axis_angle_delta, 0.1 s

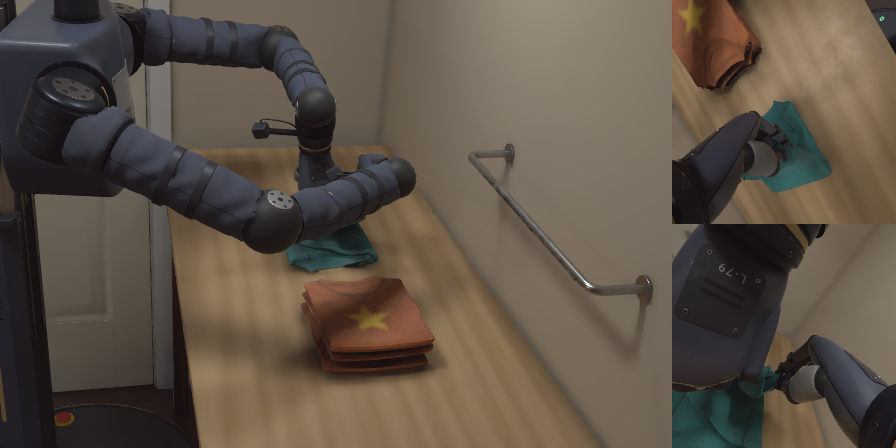R 548 126 121, -9 47 -88, -3 88 47, 0, tips 15 38 124, 21 53 126, 4 52 127, -12 47 122, -28 49 109. L 431 108 112, -14 68 -72, -26 67 69, 0, tips 10 -51 119, 21 -57 126, 0 -59 127, -13 -51 122, -28 -51 109. Camera 378 -1441 864, 7 89 -46, 100 -4 7

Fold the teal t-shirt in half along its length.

right position: 0.3 -1.4 -1.7; rotation: 0.97 0.24 0.00 1.8; thumb: 0.7 4.2 -2.6; index: -0.2 -2.7 -1.4; middle: 0.1 -1.5 -0.9; ring: 0.0 0.0 0.0; little: 0.0 0.0 0.0
left position: 0.1 -1.4 -1.7; rotation: 0.98 0.18 0.00 2.5; thumb: 1.0 -2.9 -1.9; index: -0.2 2.5 -1.2; middle: 0.4 1.7 -0.8; ring: 0.1 0.1 -0.1; little: 0.0 0.0 0.0
